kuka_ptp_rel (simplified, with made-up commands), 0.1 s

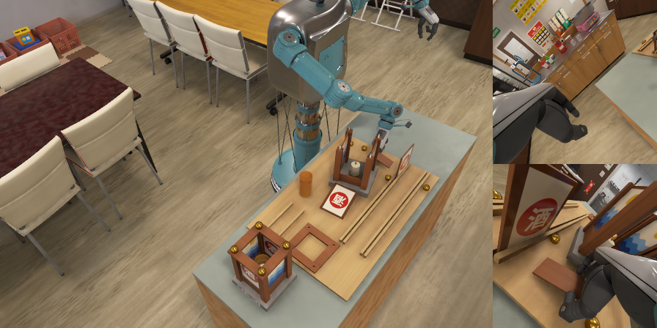R joints 71 7 -103 57 56 -95 146, 507 -160 834, 0 0 -100, 7 -100 0, 25, tips 16 19 106, 16 74 108, 6 45 65. L joints 88 89 -68 132 75 -74 44, 400 360 1154, 0 0 -100, -100 0 0, 10, tips 15 -29 125, 15 -65 125, 7 -43 74. Torso joints 381. Base. Camera 973 -1358 2101, -52 45 -73, 73 68 -10

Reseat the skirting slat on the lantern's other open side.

R: PTP_REL {A1 1.06, A2 0.77, A3 0.24, A4 1.98, A5 0.59, A6 -1.14, A7 0.45}
R: GRIP(9.8)
L: PTP_REL {A1 -0.04, A2 0.06, A3 -0.03, A4 0.07, A5 -0.04, A6 0.06, A7 0.03}
L: GRIP(10.9)
